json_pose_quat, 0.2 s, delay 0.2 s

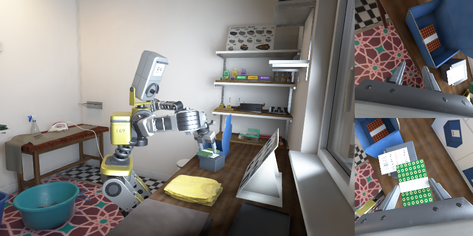R 407 -143 141, 34 28 -90, 65 -76 1, 75. L 385 227 153, 40 -14 -91, 26 -93 26, 44. Base. Camera 16 -1306 507, 18 97 -16, 98 -17 3
{"right": {"position": [0.407, -0.143, 0.141], "rotation": [0.073, -0.914, -0.337, -0.215], "gripper": 0.075}, "left": {"position": [0.385, 0.227, 0.153], "rotation": [0.102, 0.964, 0.155, 0.192], "gripper": 0.044}, "base": [0.000, 0.000, 0.000]}

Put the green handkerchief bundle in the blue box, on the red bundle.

{"right": {"position": [0.441, -0.025, 0.137], "rotation": [0.100, -0.870, -0.438, -0.205], "gripper": 0.073}, "left": {"rotation": [0.103, 0.964, 0.155, 0.192]}}
